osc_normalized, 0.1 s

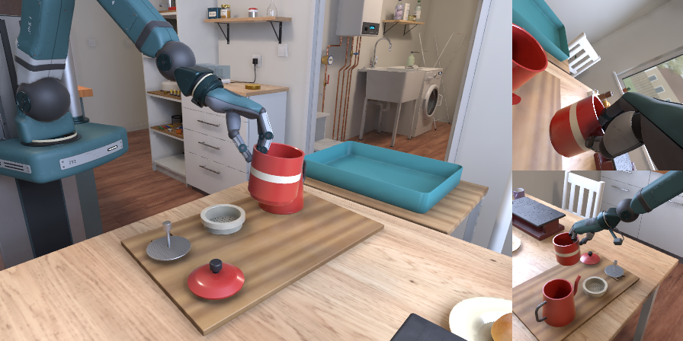R 636 -16 955, 33 -28 -90, 91 33 23, 0, tips 15 39 124, 22 53 125, 5 56 126. Camera 888 -608 1162, -36 87 -35, 92 39 2

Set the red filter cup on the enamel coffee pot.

[-0.027, 0.111, 0.071, -0.005, 0.007, 0.048, 1.00, 0.000, 0.000, 0.000, 0.000, 0.000, 0.000, 0.000, 0.000, 0.000]
